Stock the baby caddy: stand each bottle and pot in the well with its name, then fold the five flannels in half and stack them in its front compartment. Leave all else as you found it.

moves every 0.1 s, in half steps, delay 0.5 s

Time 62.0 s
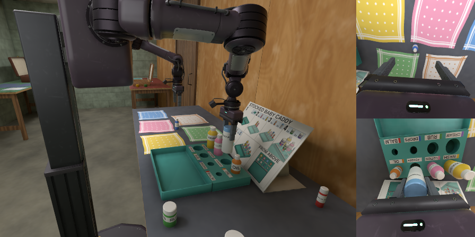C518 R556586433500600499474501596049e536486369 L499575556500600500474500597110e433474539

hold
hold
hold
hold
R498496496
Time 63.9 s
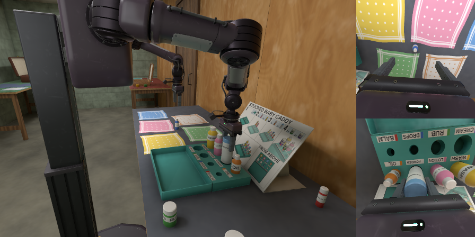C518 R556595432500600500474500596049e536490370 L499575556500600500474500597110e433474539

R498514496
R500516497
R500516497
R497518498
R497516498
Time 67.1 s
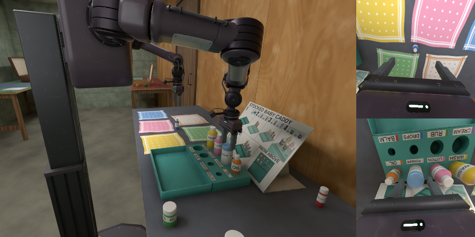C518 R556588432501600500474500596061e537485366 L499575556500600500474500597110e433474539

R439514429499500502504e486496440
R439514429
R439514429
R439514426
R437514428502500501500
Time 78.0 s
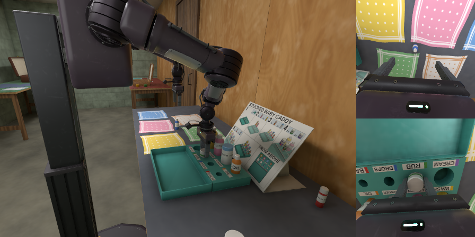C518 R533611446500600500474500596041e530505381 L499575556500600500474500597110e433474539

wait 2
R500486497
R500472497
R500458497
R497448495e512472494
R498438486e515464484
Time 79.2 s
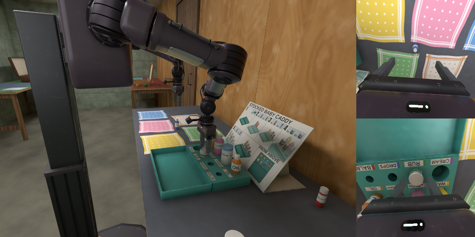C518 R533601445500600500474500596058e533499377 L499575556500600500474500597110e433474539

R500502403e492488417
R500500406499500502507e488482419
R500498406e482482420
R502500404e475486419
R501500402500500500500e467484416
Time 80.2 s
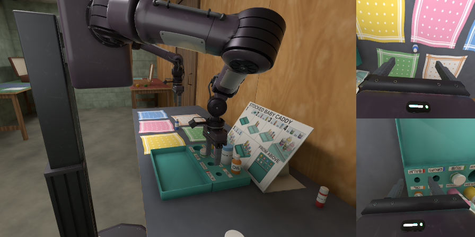C518 R534593400500600500474501596065e528490331 L499575556500600500474500597110e433474539

R499500405
R500500403
R502498404
R500498406500500500504
R500500406
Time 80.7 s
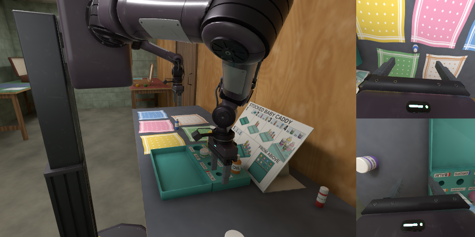C518 R535593374500600500474500596071e514485311 L499575556500600500474500597110e433474539

R499504408
R500520423
R499538443
R499548469
R500550490
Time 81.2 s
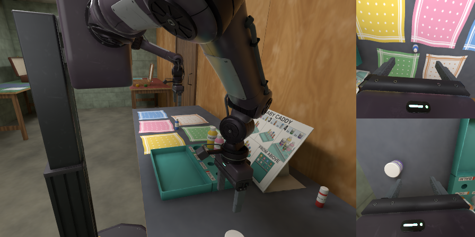C518 R535593347500600500473500596075e497479298 L499575555500600500474500597110e433474539

R498546499
R499540502
R499530502
R497520500
R497510500
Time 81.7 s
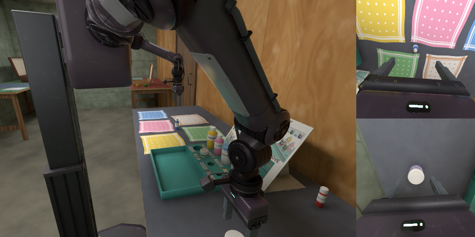C518 R536602332500600500473500596075e496479298 L499575555500600500474500597110e433474539

hold
hold
hold
hold
hold
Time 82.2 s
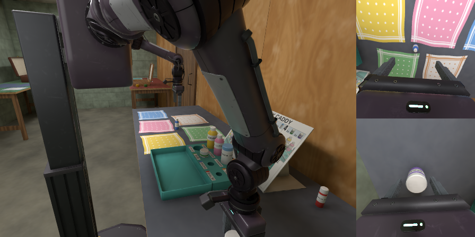C518 R536611332500600500473500596075e501483301 L499575555500600500474500597110e433474539

R499498502
hold
hold
hold
R497498500500500500495
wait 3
R497498500500500500495
hold
R499500502500500500495
hold
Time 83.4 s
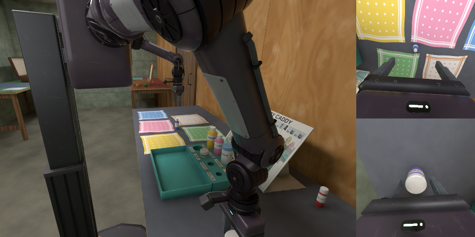C518 R536611332500600500473500596070e501483301 L499575555500600500474500597110e433474539

R498498499500500500495
hold
R497498500500500500495
hold
R498500499500500500495
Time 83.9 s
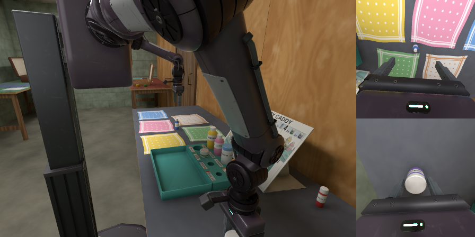C518 R536611332500600500473500596060e501483301 L499575555500600500474500597110e433474539

hold
hold
hold
hold
hold
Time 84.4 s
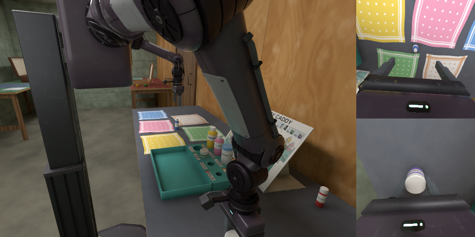C518 R536611332500600500473500596051e501483301 L499575555500600500474500597110e433474539

R498488499
R498474499
R497456500
R497442500
R499428502
R498420506e462484483
R494434533500500500500e482494494
R495456565500498500500e515506507
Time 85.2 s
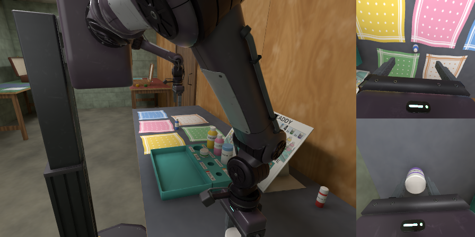C518 R536606332500600500473500596051e498480299 L499575555500600500474500597110e433474539

R496478586
R495492593500498500500
R493498596500496500500
R491498595500496500500e571518543
R491498595500496500500e575514554
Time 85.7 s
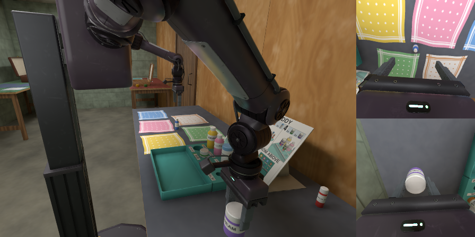C518 R535589339500600500473500596051e492477296 L499574555500600500474500597110e433474539

R494496595501496498500
R491500595
R491500595502496501500
R493498596
R494498595500496500500
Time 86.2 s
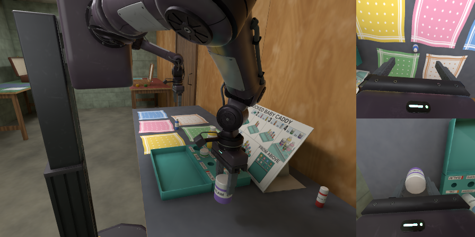C518 R534588366500600499470501595051e509482306 L499575555500600500474500597110e433474539

R494498595
R492498593500498500500e545512592
R491496595500496500500
R492496593
R492498593501498498500
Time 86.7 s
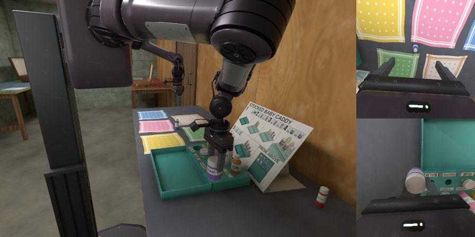C518 R532588392500600500467500594051e525488326 L499575556500600500474500597110e433474539

R494498595501496498500
R494498595e510508597
R494498592500496500500e503506599
R494498592e496506596
R492496593503496500500e490504594
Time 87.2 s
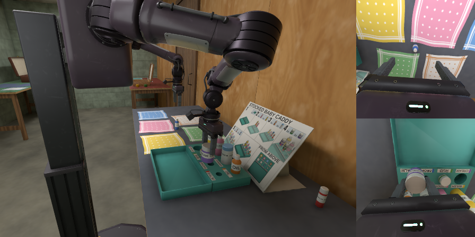C518 R531588419500600499465501594051e534492351 L499575556500600500474500597110e433474539

R494496592
R495500590501498498500
R494512579500498500500
R494526562500496500500
R498538532
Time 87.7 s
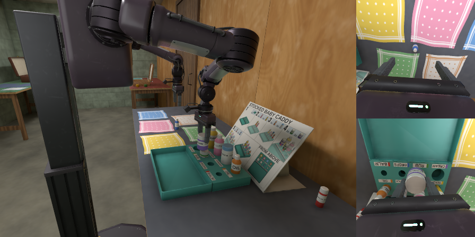C518 R529588446500600499461500592051e534494377 L499575556500600500474500597110e433474539

R498544506
R499536494
R499522494
R500510497
hold
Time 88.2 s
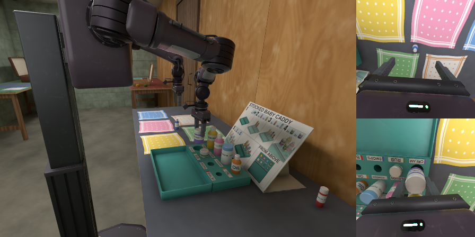C518 R528594465500600499459501591051e527498397 L499575556500600500474500597110e433474539

hold
hold
hold
hold
R499496494
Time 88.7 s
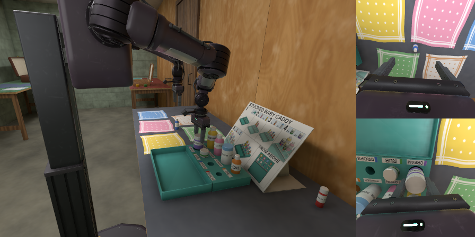C518 R528600465500600499459500591051e525501398 L499575556500600500474500597110e433474539

R498496493
R499498494
hold
R498498496
hold
hold
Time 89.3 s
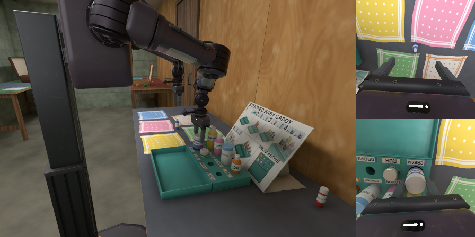C518 R528600465500600499459500591051e526501397 L499575556500600500474500597110e433474539

R498498499
R498500499
R498502499
R500504497
R498504496
R498504496
R500506497
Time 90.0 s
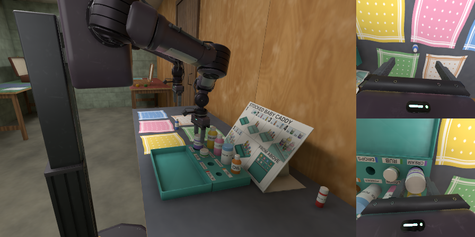C518 R528600465500600499459500591051e525501397 L499575556500600500474500597110e433474539

R498506499
R497508498
R498512496
R500514497e493502512
R500516497
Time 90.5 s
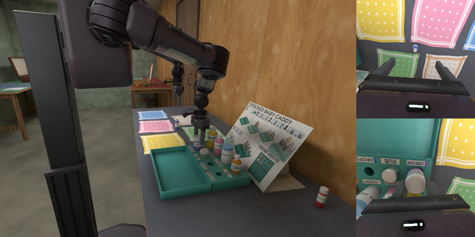C518 R528603465500600499459500591051e525502398 L499575556500600500474500597110e433474539

R500516497
R498518496
R497516498
R498510496
hold
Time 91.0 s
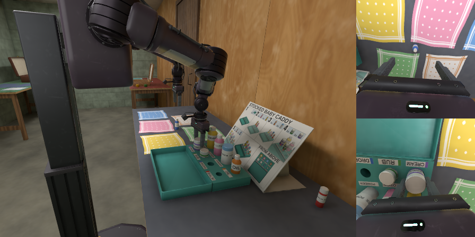C518 R528607465500600499459500591051e524503399 L499575556500600500474500597110e433474539

hold
hold
R500500497500500500513
hold
hold
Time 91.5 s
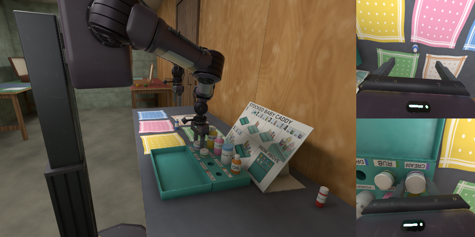C518 R528610465500600500459500591051e522505400 L499575556500600500474500597110e433474539

hold
hold
hold
hold
hold
R498486496
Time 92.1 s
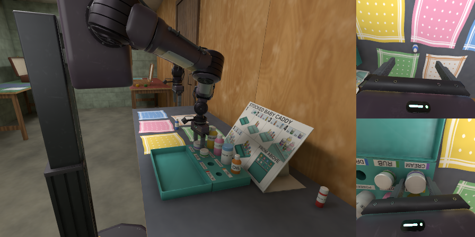C518 R528611465500600499459500591064e522505400 L499575556500600500474500597110e433474539

R498472496
R500456497
R498444496
R500432487
R504428472501502498500e528462468
R512446443501502496500e532470444
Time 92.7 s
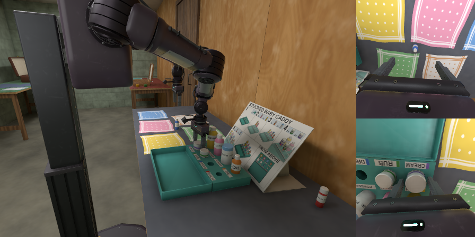C518 R528608465500600500459500591064e523504399 L499575556500600500474500597110e433474539

R519470415502502494497e532480421
R522484405503502492500
R523484403503504492496
R522484405502504494500
R522486408502502494500
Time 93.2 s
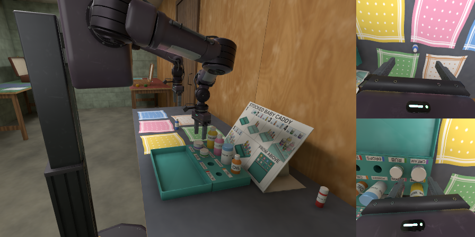C518 R529591459502600500460501592064e531496389 L499575556500600499474501597110e433474539

R522486408503502492500e500480410
R522486405503502492497e492478410
R526486406503504492500e485478409
R530484407503504492500e477482410
R534484409502502491500e471484411
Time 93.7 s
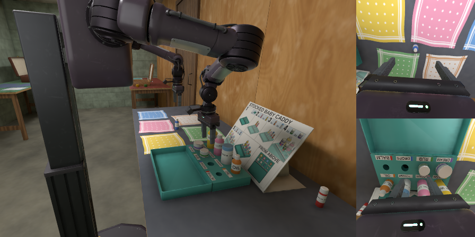C518 R536587433509600503462500593060e536492362 L499575556500600500474500597110e433474539

R538484413503502492497e465482419
R544486415503506492500
R550486417502508491500
R555484421501508493500
R560484425501508493500
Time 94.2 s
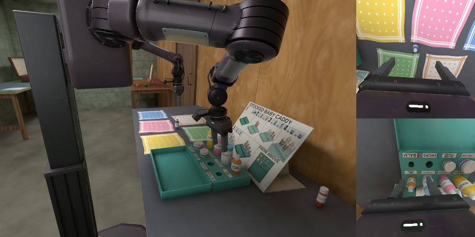C518 R544583408516598506465500594057e530486335 L499575556500600500474500597110e433474539

R566484430502508491500
R569484432502508491497
R572484437502508491500
R577484444503508492496
R584486455503508492500e508490506
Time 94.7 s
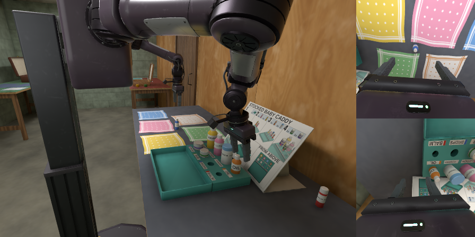C518 R559579386524597507471500596054e519482316 L499575556500600500474500597110e433474539

R587488467502508491500e519492518
R592488484501506493500
R591490498499502494500
R593490512499502494500
R589492522501502496500
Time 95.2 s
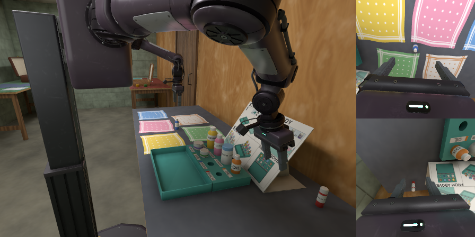C518 R580575370531595507478500598050e515480311 L499575555500600500474500597110e433474539

R583494527501502496500
R574496526
R561496520500500497500
R548494517501500496500
R533494513
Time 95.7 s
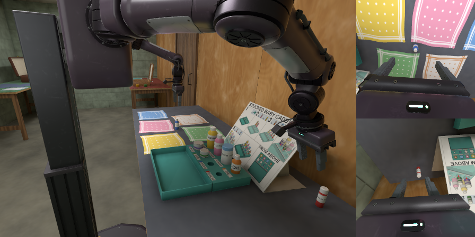C518 R607573370536593507481500598050e525481324 L499575555500600500474500597110e433474539

R521496506
R509498502
hold
hold
hold
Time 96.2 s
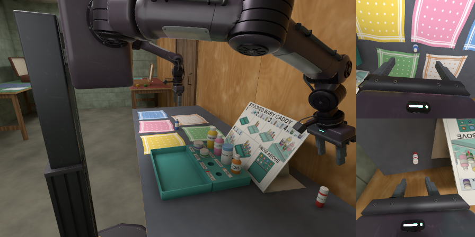C518 R623573376538592507482500598050e532484339 L499575556500600500474500597110e432474539

hold
hold
R494498501
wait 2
R497498500
hold
R497500500
